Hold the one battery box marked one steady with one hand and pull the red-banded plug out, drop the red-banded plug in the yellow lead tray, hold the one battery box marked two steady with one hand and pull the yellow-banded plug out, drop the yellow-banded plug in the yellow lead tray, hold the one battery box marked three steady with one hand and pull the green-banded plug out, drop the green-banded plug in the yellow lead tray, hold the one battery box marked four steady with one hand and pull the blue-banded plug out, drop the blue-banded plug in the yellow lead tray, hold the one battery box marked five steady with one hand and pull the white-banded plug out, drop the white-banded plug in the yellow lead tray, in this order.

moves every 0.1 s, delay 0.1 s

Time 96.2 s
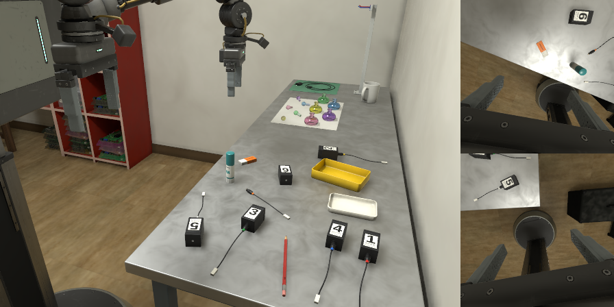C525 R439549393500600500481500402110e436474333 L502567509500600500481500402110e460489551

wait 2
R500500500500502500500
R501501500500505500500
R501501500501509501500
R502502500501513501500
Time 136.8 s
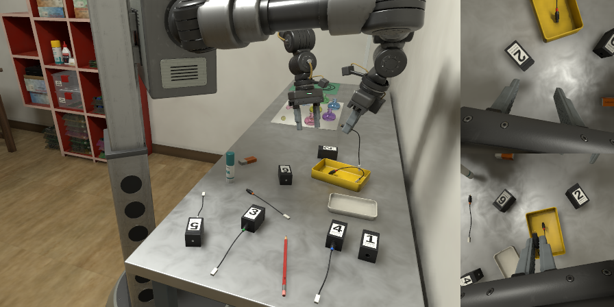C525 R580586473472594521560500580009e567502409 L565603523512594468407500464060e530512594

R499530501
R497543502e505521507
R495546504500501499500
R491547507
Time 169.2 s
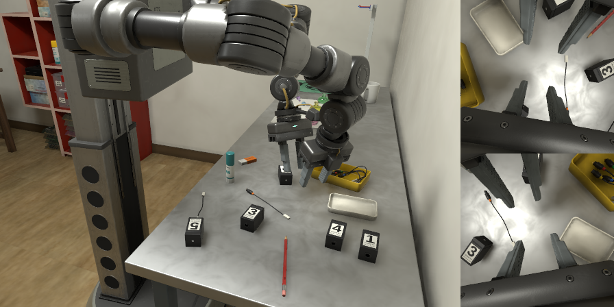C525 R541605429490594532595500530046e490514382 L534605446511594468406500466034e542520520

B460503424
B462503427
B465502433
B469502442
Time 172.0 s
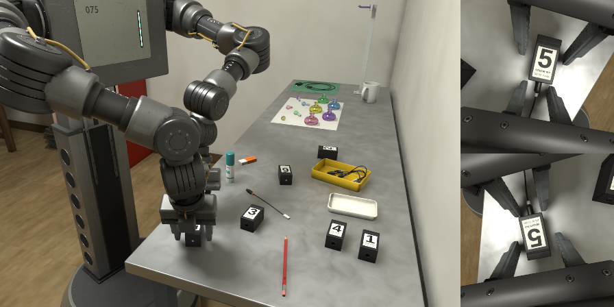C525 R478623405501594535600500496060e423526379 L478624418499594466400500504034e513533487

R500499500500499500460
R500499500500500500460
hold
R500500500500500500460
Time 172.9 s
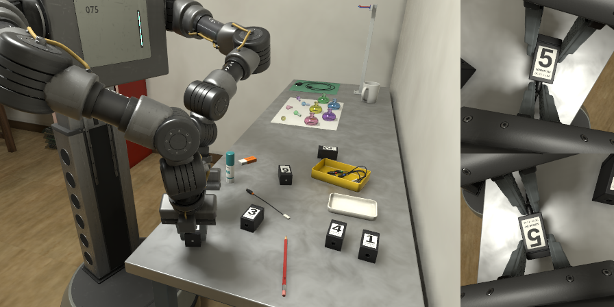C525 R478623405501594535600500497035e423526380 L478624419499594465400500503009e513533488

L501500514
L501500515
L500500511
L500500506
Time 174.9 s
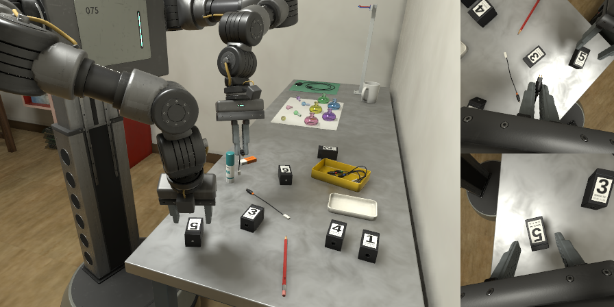C525 R478608405501594535600500497060e420517377 L510587440506594467402500482009e535507514

R500474500 L557499528500493500500
R500477501 L556499528500493500500
R500480500 L556499528500493500500
R500484501 L556498528500493499500
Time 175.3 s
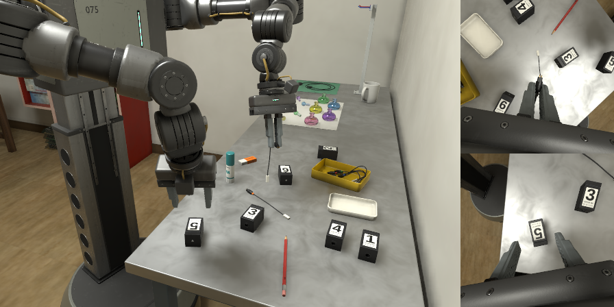C525 R478599405501594534600500497060e419511376 L532587451508594468404499473009e541507530

R500487500e500488500 L557498529500493499500e507498535
R500492500 L556498528500493499500e506498532
L556498528500493500500e504497527
L556499528500493500500
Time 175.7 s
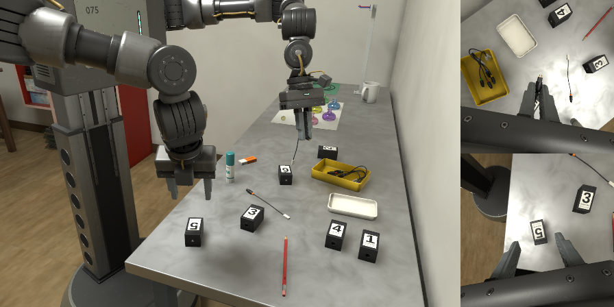C525 R478596405501594534600500497060e419508376 L554586462512594469407500464009e544506543

L556499528500493499500
L555499528500494499500
L551499526500494499500
L542499521500495500500
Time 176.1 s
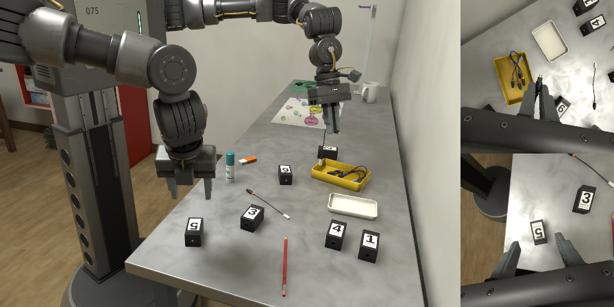C525 R478596405501594535600500497060e418508376 L575586472514594470410500457009e544507550

L531499515500496499500
L517499508
hold
hold
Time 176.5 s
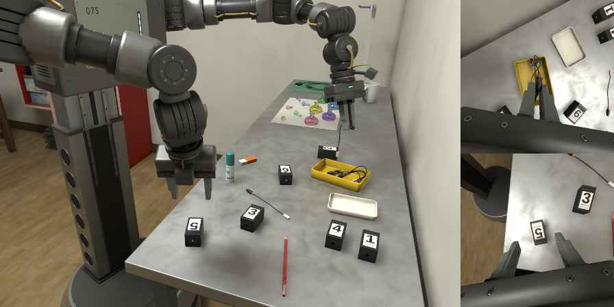C525 R478596405501594535600500497060e419508376 L583586477516594470411501454009e544507551

hold
hold
hold
hold
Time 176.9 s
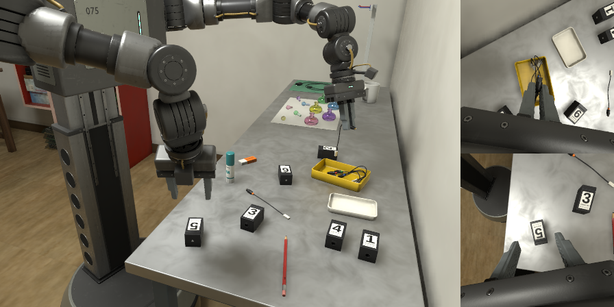C525 R478596405501594535600500497060e419508376 L583586477516594470411501454009e544507551

hold
hold
hold
hold
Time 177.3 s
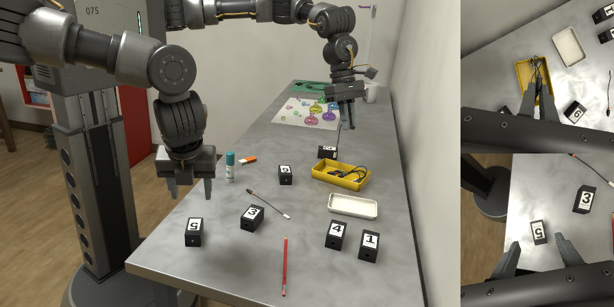C525 R478596405501594535600500497060e419508376 L583586476516594470411501454009e544507551

hold
hold
hold
hold
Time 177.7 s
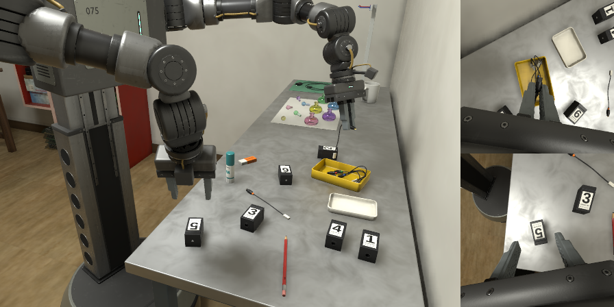C525 R478596405501594535600500497060e419508376 L583586476516594470411501454009e544507551

hold
hold
hold
L499515501499500501500e500505499
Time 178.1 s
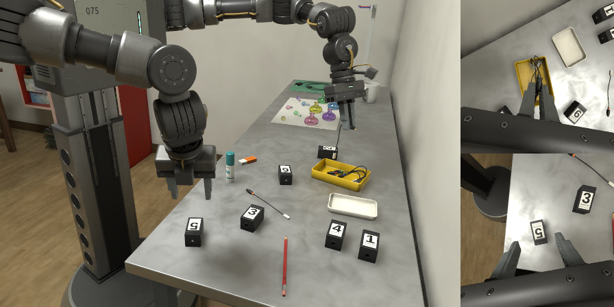C525 R478596405501594535600500497060e419508376 L583586476516594470411501454009e544507551

L498532501499501501500
L499546500
L502549496
L505551493500501500500
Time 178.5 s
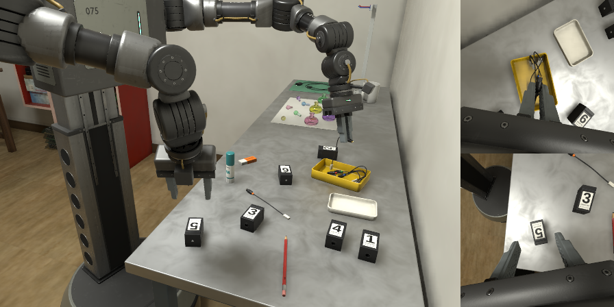C525 R478596405501594534600500497060e418508376 L583601476515594469411499455009e545515549

L507549491
L507542491
L505534492
L503520496
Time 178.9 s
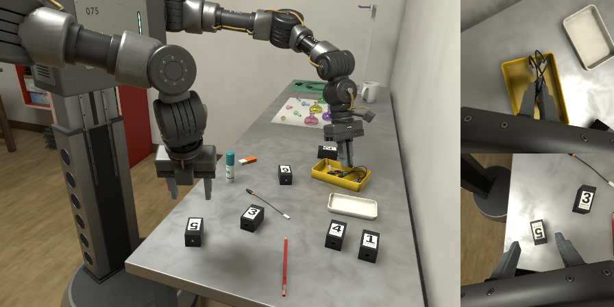C525 R478596405501594535600500497060e418508376 L585617473514594469410499455009e543526540

L501508499
hold
hold
hold
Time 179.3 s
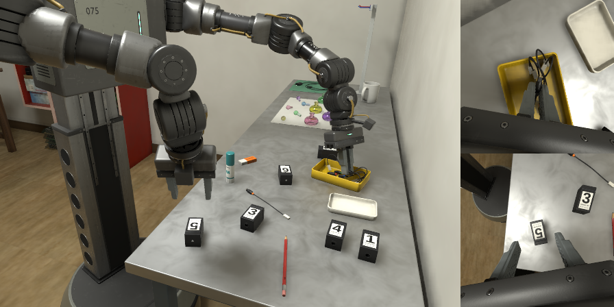C525 R478596405501594535600500497060e419508376 L586619472515594469411499455009e542528540

hold
hold
hold
hold
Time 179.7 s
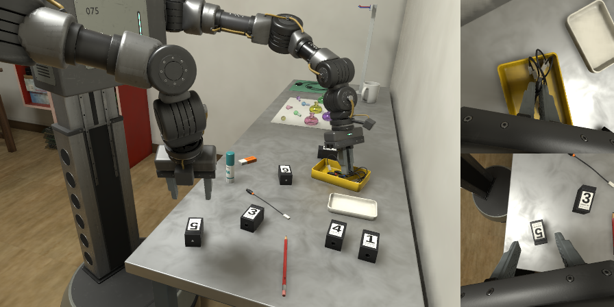C525 R478596405501594535600500497060e419508376 L586619472515594469411499455009e542528540

L500500500500500500537
hold
hold
hold
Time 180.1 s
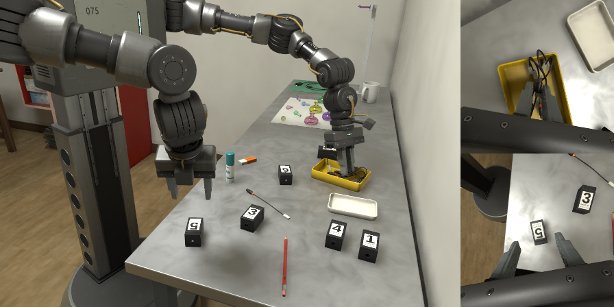C525 R478596405501594535600500497060e419508376 L586619472515594469411499455030e542528539

hold
hold
L500498500
L500489500
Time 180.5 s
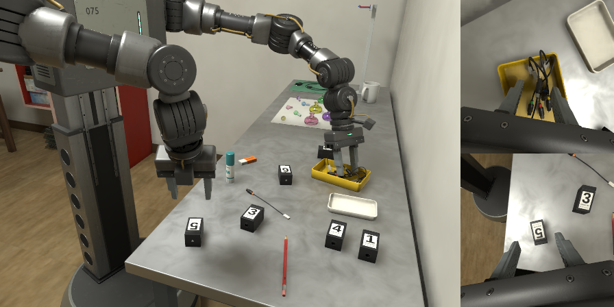C525 R478596405501594535600500497060e419508376 L586619472515594469411499455046e542528539

L499477500e502483507
L498464502e504474511
L495456504e504471516
L490452508e504470522
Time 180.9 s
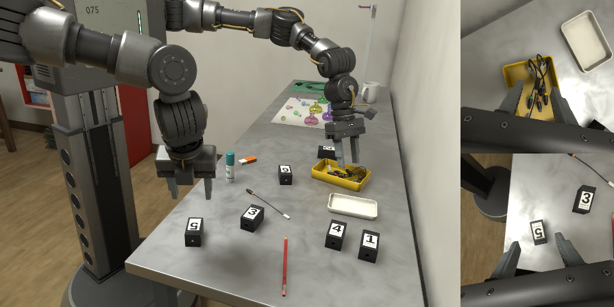C525 R478596405501594535600500497060e419508376 L585608473515594469411500455046e544520543

Re500499499 L486453511e503471526
L484456514e503473529
L483461515e501478527
L485468512e500483522
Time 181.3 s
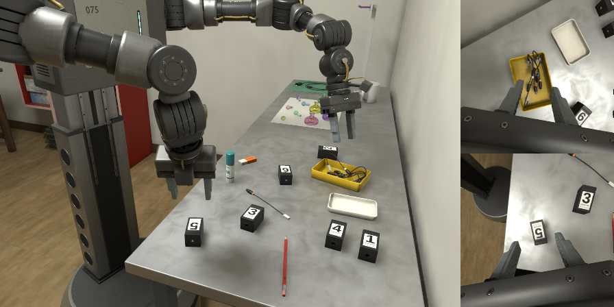C525 R478596405501594535600500497060e419508376 L579591478515594469411500455046e545510554

L488476509e499485514
L493487505
hold
L499499500
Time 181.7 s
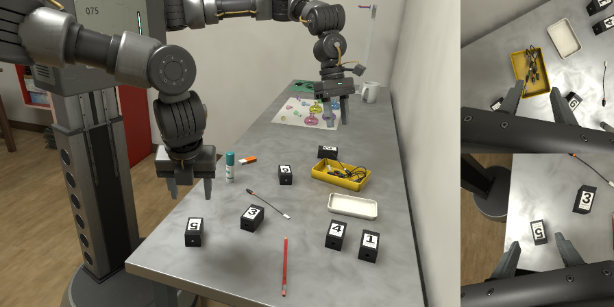C525 R478596405501594535600500497060e419508376 L576584480515594469411500455046e544506558

hold
hold
L504511497503499502478
L508523493506497504500
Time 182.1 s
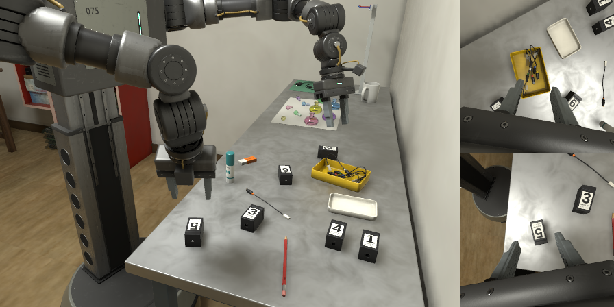C525 R478596405501594534600500497060e419508376 L576585480514594470411499455046e545506556

L512536489509495506500
L514541487511494506500
L514544488513493506500
L513544489512493506500e480527422
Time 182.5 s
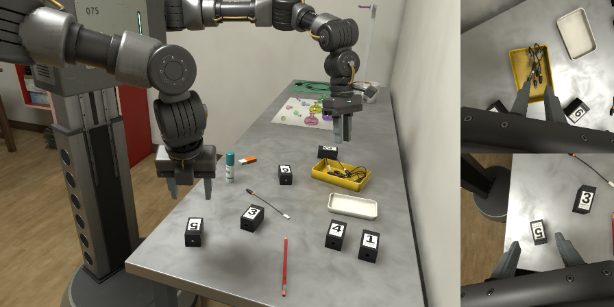C525 R478596405501594534600500497060e419508376 L581600476508598484414498448024e543513535

L509542492510494505500e474532425
L507540494508496503500e468537433
L503533497e474536455
L502524498e483527476
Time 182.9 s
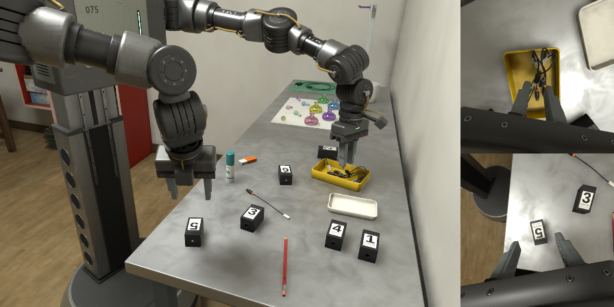C525 R478596405501594535600500497060e419508376 L584616473502600495418499443024e532527510

L501513500e493514492
Le497506497
hold
hold
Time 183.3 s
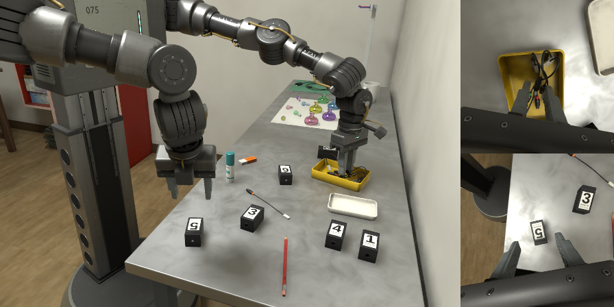C525 R478596405501594534600500497060e419508376 L584619473503600495418500443024e530530508

hold
L501500500500500500476
hold
hold
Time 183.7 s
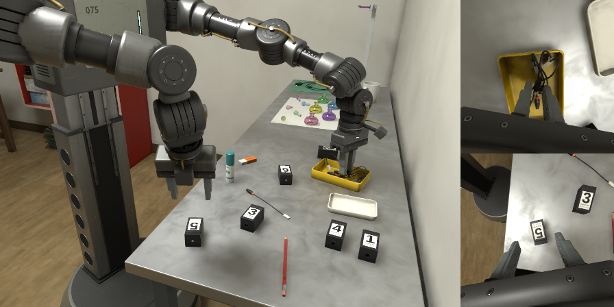C525 R478596405501594535600500497060e419508376 L584619473503600496418500443010e530531507

hold
L500498501500499500500
L501496502
L503494505500496500500
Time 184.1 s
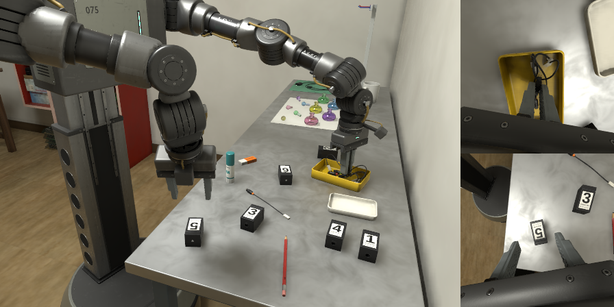C525 R478596405501594535600500497060e419508376 L585618473503600496418500443009e530530508

L506496510500492500500
L509500512500489500500
L510507513500488500500
L507511510501491500500
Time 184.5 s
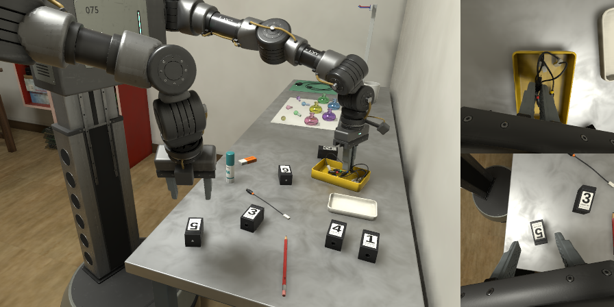C525 R478596405501594535600500497060e419508376 L588618478503600496426500433009e530531508

L504514507501494500500
L502512503
L501507501
hold
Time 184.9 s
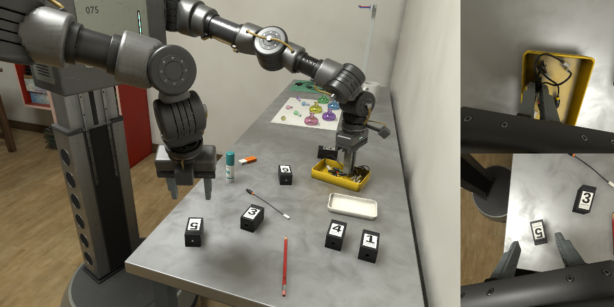C525 R478596405501594535600500497060e419508376 L589622479503600497430500429009e529535508

hold
hold
hold
hold
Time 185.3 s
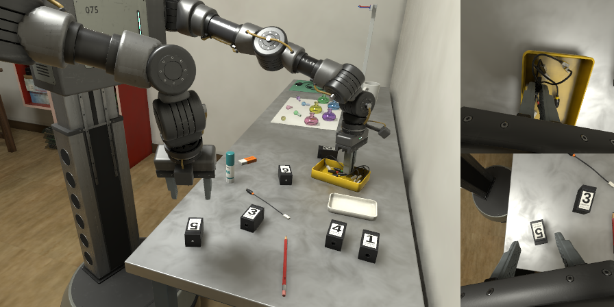C525 R478596405501594535600500497060e419508376 L589622479503600497430500429009e529535508

hold
hold
hold
hold
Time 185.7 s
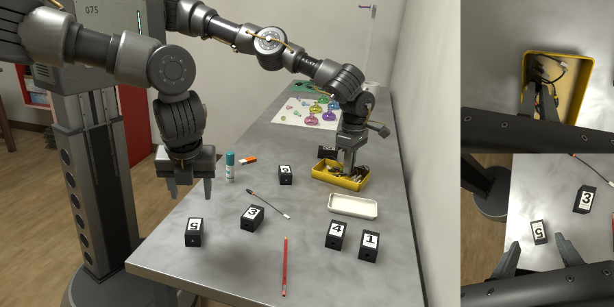C525 R478596405501594535600500497060e419508376 L589622479503600497430500429009e529535508

hold
hold
hold
hold
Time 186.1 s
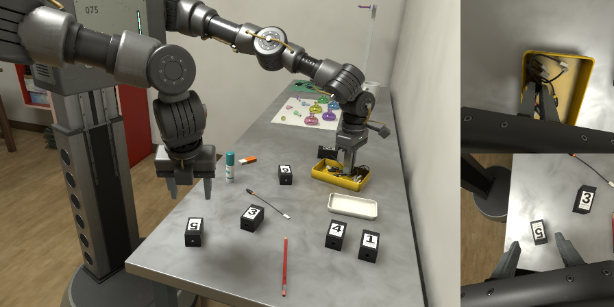C525 R478596405501594535600500497060e419508376 L589622479503600497430500429009e529535508

hold
hold
hold
hold
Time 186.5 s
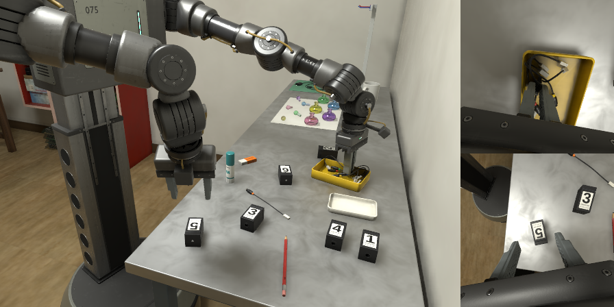C525 R478596405501594535600500497060e419508376 L589622479503600497430500429009e529535508

hold
hold
hold
hold
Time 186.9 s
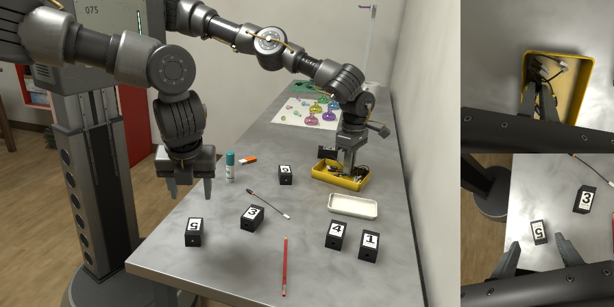C525 R478596405501594535600500497060e419508376 L589622479503600497430500429009e529535508

hold
hold
hold
hold
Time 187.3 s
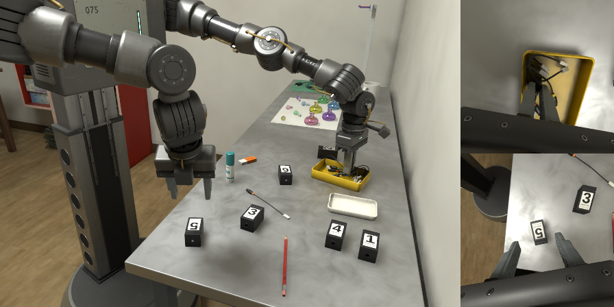C525 R478596405501594535600500497060e419508376 L589622479503600497430500429009e529535508

hold
hold
hold
hold
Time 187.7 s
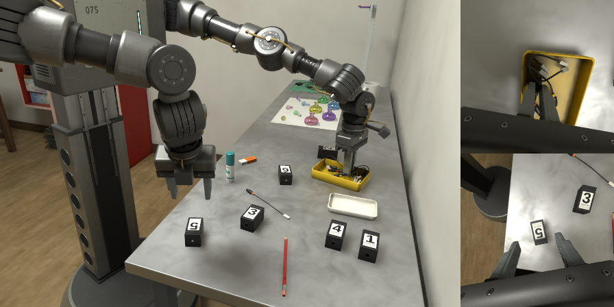C525 R478596405501594535600500497060e419508376 L589622479503600497430500429009e529535508

hold
hold
hold
hold
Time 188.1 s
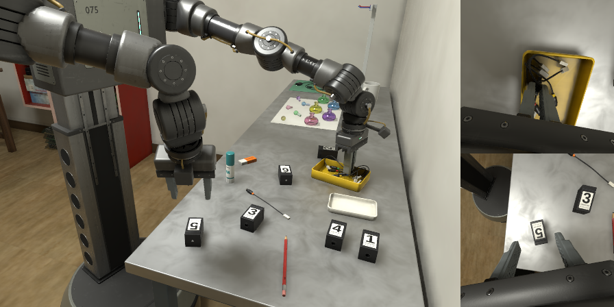C525 R478596405501594535600500497060e419508376 L589622479503600497430500429009e529535508

L500500500500500500500
hold
hold
hold
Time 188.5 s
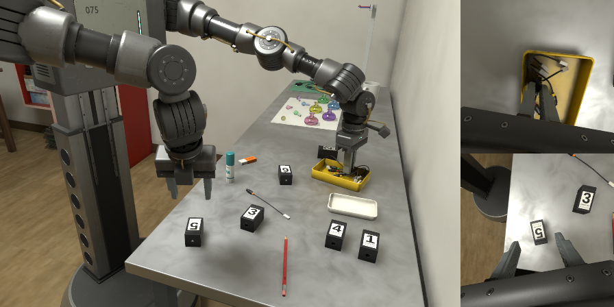C525 R478596405501594535600500497060e419508376 L589622479503600497430500429009e529535508

L500500500
hold
hold
hold
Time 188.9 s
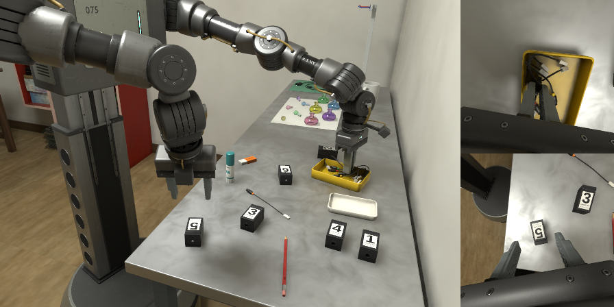C525 R478596405501594535600500497060e419508376 L588622479503600497430500429009e529535508

hold
L500500500500500500514
L500500500500500500513
hold
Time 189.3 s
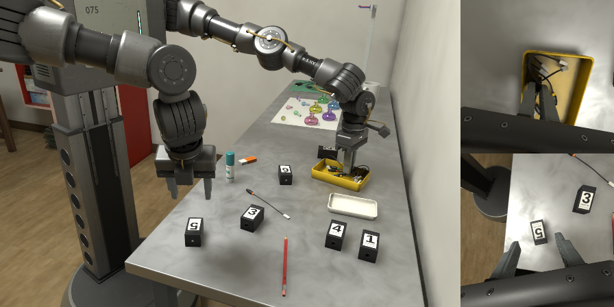C525 R478596405501594535600500497060e419508376 L588622479503600497430500429010e529535508

hold
hold
L500500500
L500494500
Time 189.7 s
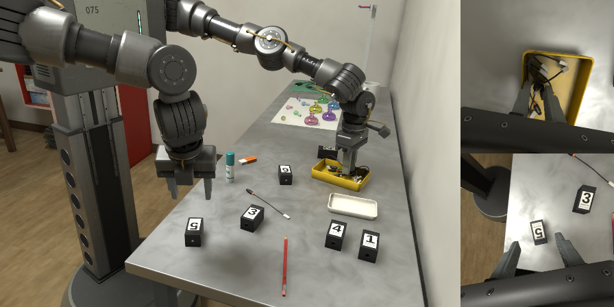C525 R478596405501594535600500497060e419508376 L589622479503600497430500429022e529535508

L500484500
L500469501
L497454503e520457522
L491445507e530446544
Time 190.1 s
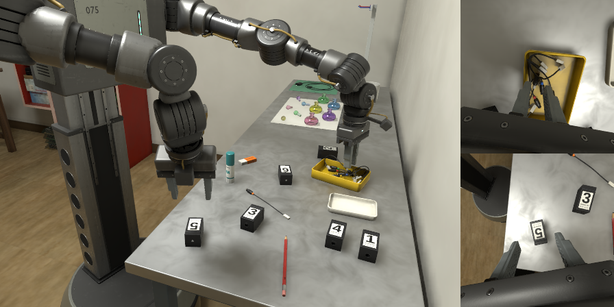C525 R478596405501594535600500497060e419508376 L588612480503600497430500429022e532526511

L486442511e530444557
L483449515e521451553
L482460515500500500500e512460542
L485474511
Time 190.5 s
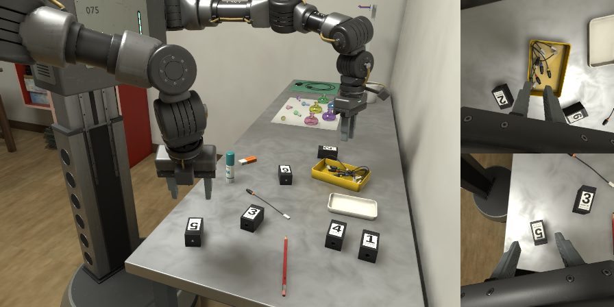C525 R478596405501594534600500497060e419508376 L583592484504600497429501429022e541507531

hold
L497497502
hold
hold
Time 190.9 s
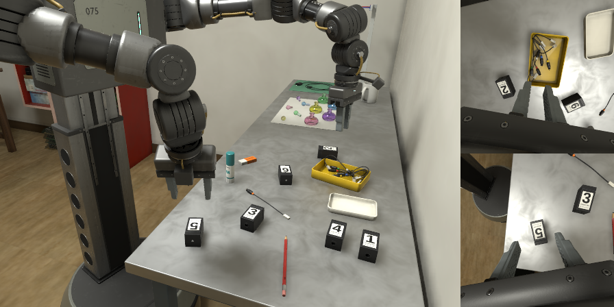C525 R478596405501594535600500497060e418508376 L581589485504600497430500429022e542504534

hold
hold
hold
hold
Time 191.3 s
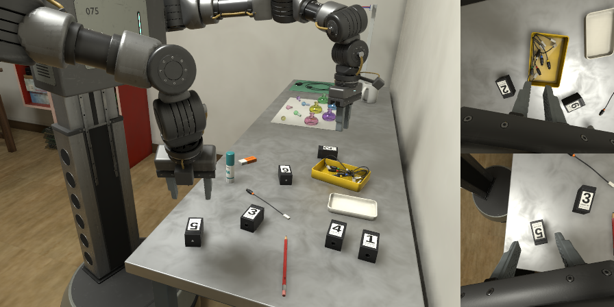C525 R478596405501594535600500497060e419508376 L581589486504600497430500429022e542504534

hold
hold
hold
hold
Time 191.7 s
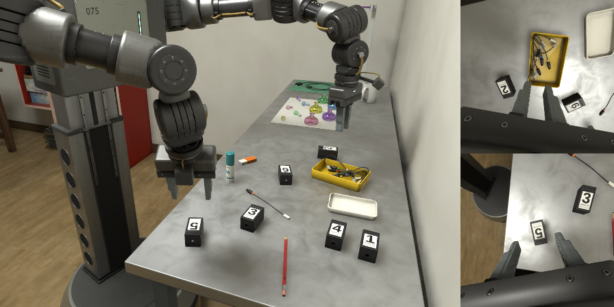C525 R478596405501594535600500497060e419508376 L581589486504600497430500429022e542504534

L500500500
hold
hold
hold
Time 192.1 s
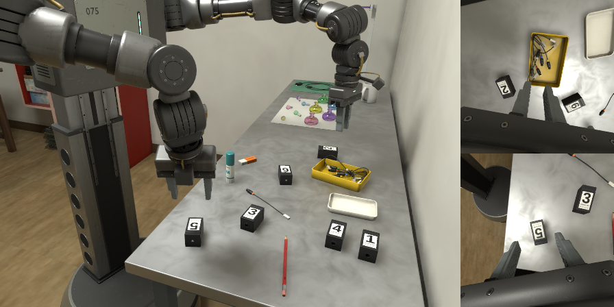C525 R478596405501594535600500497060e419508376 L581590486504600497430500429022e542504534

hold
hold
hold
hold
